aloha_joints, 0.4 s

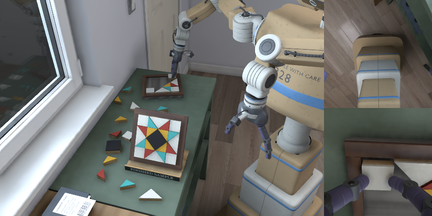R joints 80 128 -119 85 -40 10 0, -4 -718 871, 16 -13 -98, 63 78 0, 23, tips 0 -19 146, 0 21 147. L joints 122 -13 -107 81 -71 34 -85, 347 -11 1073, 0 0 -100, 0 -100 0, 126, tips 0 75 146, 0 -74 147. Torso joints 556. Base. Camera 985 342 1730, -52 -61 -60, -75 66 -3
[2.126, -0.226, -1.860, 1.415, -1.234, 0.587, -1.478, 1.00, 0.000, 0.075, 0.146, 0.000, -0.074, 0.147, 1.395, 2.226, -2.083, 1.486, -0.702, 0.167, -0.002, 0.19, 0.000, -0.019, 0.146, 0.000, 0.021, 0.147, 0.556, 0.000, 0.000, 0.000]

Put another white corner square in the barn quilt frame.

[2.126, -0.226, -1.861, 1.415, -1.234, 0.587, -1.478, 1.00, 0.000, 0.075, 0.146, 0.000, -0.074, 0.147, 1.402, 2.235, -2.102, 1.483, -0.690, 0.168, -0.012, 0.07, 0.000, -0.013, 0.144, 0.000, 0.011, 0.144, 0.556, 0.000, 0.000, 0.000]
